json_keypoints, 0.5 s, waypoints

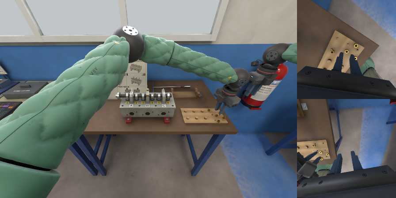R 652 -564 151, 0 0 -100, 14 -99 0, 28. L 614 -412 60, 0 0 -100, -96 -30 0, 21. Base. Head 0 39. Camera 147 -10 531, 77 0 -64, 0 -100 -1
{"right": {"points": [652.4, -563.6, 271.4, 648.8, -540.1, 151.4, 655.7, -587.4, 151.5]}, "left": {"points": [614.1, -412.1, 180.0, 594.4, -417.6, 60.1, 633.2, -405.6, 60.0]}, "base": [0.0, 0.0, 0.000], "head": [0.000, 0.682]}

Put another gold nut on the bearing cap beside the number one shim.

{"right": {"points": [652.6, -562.7, 272.0, 649.1, -539.2, 152.0, 655.9, -586.4, 152.0]}, "left": {"points": [614.6, -413.5, 175.8, 594.7, -419.3, 55.9, 633.5, -407.1, 55.7]}}
